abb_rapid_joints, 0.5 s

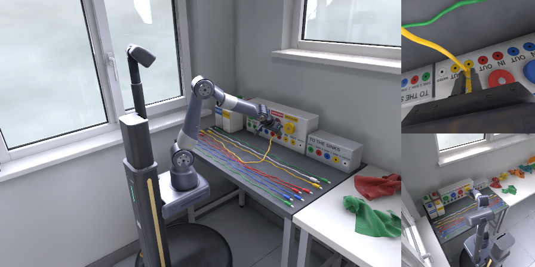R joints 24 26 89 34 30 -48, 597 -169 111, 67 0 -74, 0 100 1, 14. Torso joints 369. Base. Camera -569 -1115 812, 51 75 -42, 81 -58 -6
MoveAbsJ [23.8,25.6,89.4,34.1,29.6,-48.2], vmax, fine, tool0;
g_MoveTo 13.9;
Set_torso [368.9];
Set_base [0.0,0.0,0.0];

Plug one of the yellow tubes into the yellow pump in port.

MoveAbsJ [23.1,30.7,90.0,44.0,23.6,-57.8], vmax, fine, tool0;
g_MoveTo 0.0;
